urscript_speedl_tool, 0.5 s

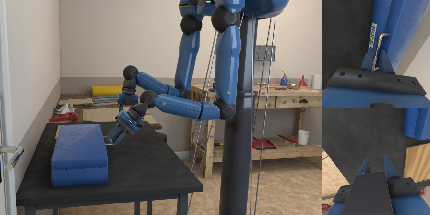R -165 348 1584, -10 99 -2, -97 -10 -23, 42. L -190 374 1290, -65 74 -16, -72 -67 -18, 22. Base. Camera 455, 1 18 98, 100 -3 0

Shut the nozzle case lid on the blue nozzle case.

speedl(in_tool([0.000, 0.000, 0.000, 0.00, 0.00, 0.00]), a=5) # right
rq_move(116) # right
speedl(in_tool([0.001, -0.003, -0.013, 0.02, 0.00, 0.01]), a=5) # left
rq_move(196) # left
set_base([0.000, 0.000, 0.000])
